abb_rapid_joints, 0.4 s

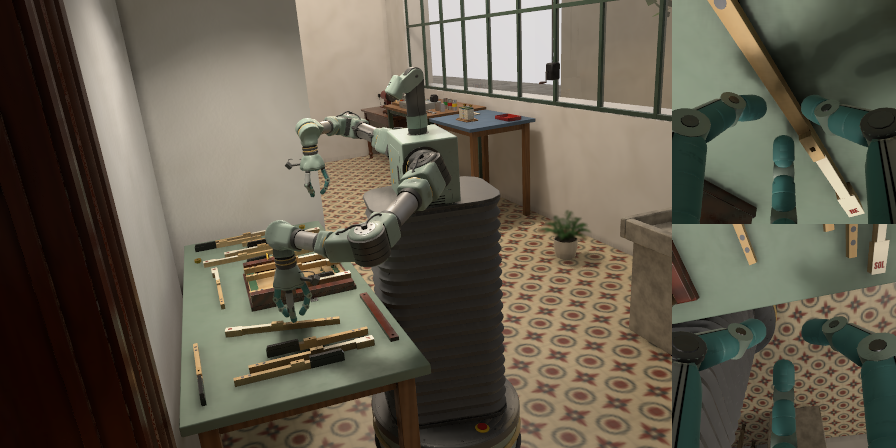R joints 111 69 -98 126 -116 116 -40, 370 -331 221, 0 0 -100, -53 -85 0, 32, tips 0 -24 147, 20 12 147, -21 12 146. L joints 68 54 -74 100 -138 109 96, 485 319 45, 0 0 -100, 6 100 0, 31, tips 0 24 147, 20 -12 146, -20 -12 147. Torso joints 349. Base. Camera 395 1760 771, -4 -95 -31, -99 8 -12
T_ROB_R: MoveAbsJ [111.5,68.8,-98.3,126.0,-116.1,116.5,-40.1], vmax, fine, tool0;
T_ROB_R: g_MoveTo 31.7;
T_ROB_R: Set_thumb [0.0,-24.0,146.7];
T_ROB_R: Set_index [20.4,12.0,146.6];
T_ROB_R: Set_middle [-20.8,11.8,146.4];
T_ROB_L: MoveAbsJ [67.8,53.9,-74.4,100.5,-138.2,109.1,96.4], vmax, fine, tool0;
T_ROB_L: g_MoveTo 31.2;
T_ROB_L: Set_thumb [0.0,23.6,146.8];
T_ROB_L: Set_index [20.4,-11.7,146.4];
T_ROB_L: Set_middle [-20.3,-12.0,146.5];
Set_torso [349.3];
Set_base [0.0,0.0,0.0];

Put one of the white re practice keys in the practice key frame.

T_ROB_R: g_MoveTo 31.8;
T_ROB_R: Set_thumb [0.0,-23.6,146.5];
T_ROB_R: Set_index [20.6,11.5,146.8];
T_ROB_R: Set_middle [-20.6,11.6,146.8];
T_ROB_L: MoveAbsJ [64.4,53.0,-74.3,99.1,-139.2,105.6,97.6], vmax, fine, tool0;
T_ROB_L: g_MoveTo 31.5;
T_ROB_L: Set_thumb [0.0,23.3,146.6];
T_ROB_L: Set_index [20.0,-12.3,146.5];
T_ROB_L: Set_middle [-19.8,-11.4,146.0];
Set_base [0.0,0.1,0.0];
